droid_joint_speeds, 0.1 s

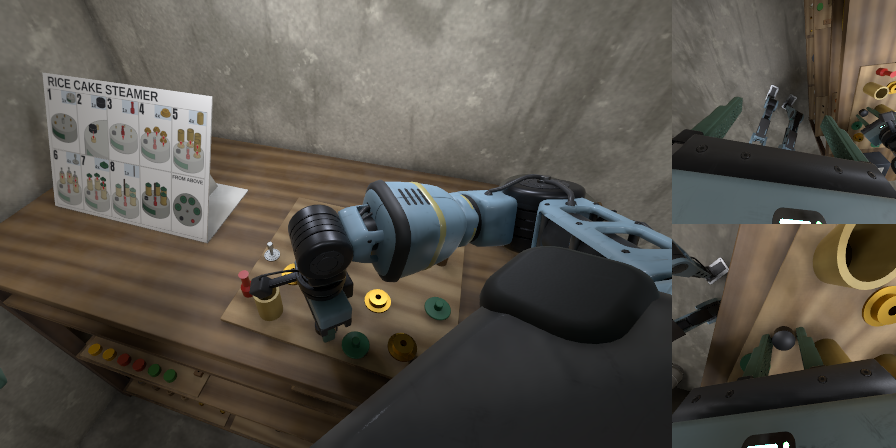R joints 80 46 -73 121 65 -94 -7, 402 -190 25, 1 0 -100, 98 -22 0, 35. L joints 141 44 -93 123 115 -93 95, 376 163 291, 0 0 -100, 27 -96 0, 110. Torso joints 424. Base. Head -36 45. Camera 171 -48 535, 57 -42 -71, -59 -81 0

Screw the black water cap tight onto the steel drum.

[0.00, 0.00, 0.00, 0.00, 0.00, 0.00, 0.00, 0.81, 0.00, 0.00, 0.00, 0.00, 0.00, 0.00, 0.00, 0.00, 0.000, 0.000, 0.000, 0.00, 0.00, 0.00]
